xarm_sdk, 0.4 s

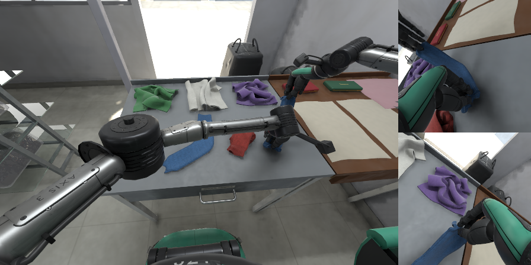R 589 -412 926, -3 0 -100, 99 -10 -3, 0, tips 15 40 125, 23 51 126, 5 50 125, -12 47 122, -28 49 109. L 421 -322 834, 1 -2 -100, -67 74 -2, 0, tips 15 -38 125, 25 -51 126, 4 -50 126, -13 -47 122, -28 -49 109. Base. Head -5 42. Camera 147 -8 1266, 63 -6 -77, -9 -100 1
right.set_servo_cartesian([589.1, -412.2, 926.2, -178.3, 0.1, 84.4])
right.set_gripper_position(0)
right.move_thumb(15.0, 39.7, 124.5)
right.move_index(22.7, 50.8, 125.8)
right.move_middle(4.7, 50.5, 125.0)
right.move_ring(-12.3, 46.6, 121.9)
right.move_little(-27.8, 49.1, 109.4)
left.set_servo_cartesian([421.5, -321.7, 833.6, -178.8, -0.1, -137.5])
left.set_gripper_position(0)
left.move_thumb(15.2, -38.3, 125.5)
left.move_index(25.3, -51.2, 126.0)
left.move_middle(4.3, -50.3, 125.6)
left.move_ring(-12.8, -46.9, 121.6)
left.move_little(-27.5, -49.0, 109.3)
base.move(0.0, 0.0, 0.0)
head.move(-5.0, 42.1)

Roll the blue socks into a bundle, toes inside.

right.set_servo_cartesian([589.3, -411.1, 927.0, -178.3, 0.1, 84.4])
right.move_thumb(17.5, 61.9, 115.5)
right.move_index(19.7, 37.4, 120.2)
right.move_middle(4.9, 45.2, 122.4)
right.move_ring(-12.2, 47.3, 121.9)
right.move_little(-27.7, 49.3, 109.3)
left.set_servo_cartesian([414.8, -311.9, 872.7, -178.9, -0.3, -142.5])
left.move_thumb(17.3, -64.9, 114.7)
left.move_index(20.1, -37.2, 119.9)
left.move_middle(4.7, -42.9, 121.7)
left.move_ring(-12.8, -47.4, 121.6)
left.move_little(-27.0, -49.3, 109.2)
head.move(-5.0, 42.2)
